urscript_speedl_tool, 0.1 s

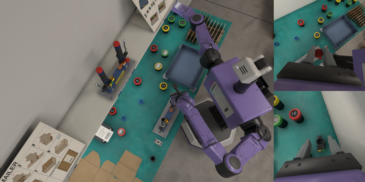R -12 1484 1074, -35 81 -48, -81 0 58, 57. L 101 1262 431, -16 82 55, 96 1 27, 31. Base. Camera 1556, -9 94 34, 99 10 0

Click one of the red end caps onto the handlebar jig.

speedl(in_tool([0.000, 0.000, 0.000, 0.00, 0.00, 0.00]), a=5) # right
rq_move(100) # right
speedl(in_tool([-0.019, -0.003, 0.031, 0.00, 0.00, 0.00]), a=5) # left
rq_move(255) # left
set_base([0.000, 0.000, 0.00])
